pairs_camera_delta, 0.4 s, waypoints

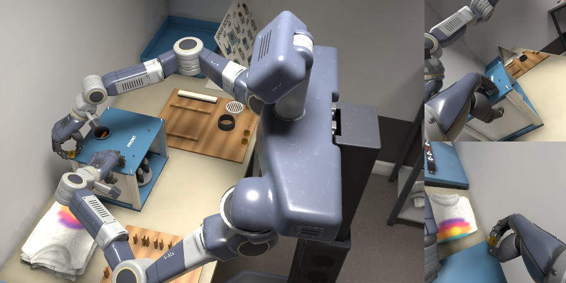R -441 35 1410, -1 69 72, -92 28 -28, 18, tips 15 29 124, 24 62 125, 6 60 125, -10 43 56, -22 42 51. L -289 93 1376, 13 34 93, -28 91 -29, 34, tips 15 -22 124, 21 -71 125, 4 -71 125, -12 -72 121, -27 -73 109. Base. Camera 2055, 0 -69 -72

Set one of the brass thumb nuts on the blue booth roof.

R: position x=-1 y=+0 z=+1 rotation rx=-0.3 ry=+12.3 rz=+13.2 grip=+1 thumb thumb_x=+0 thumb_y=-1 thumb_z=+0 index index_x=+0 index_y=+1 index_z=+0 middle middle_x=+0 middle_y=+1 middle_z=+0 ring ring_x=+0 ring_y=+0 ring_z=+0 little little_x=+0 little_y=+0 little_z=+0 | L: position x=-1 y=+5 z=+5 rotation rx=-1.0 ry=+0.0 rz=-0.1 grip=-1 thumb thumb_x=+0 thumb_y=+0 thumb_z=+0 index index_x=+0 index_y=+0 index_z=+0 middle middle_x=+0 middle_y=+1 middle_z=+0 ring ring_x=+0 ring_y=+0 ring_z=+0 little little_x=+0 little_y=+0 little_z=+0 | base forward=+0 left=+0 turn_left=+0.0
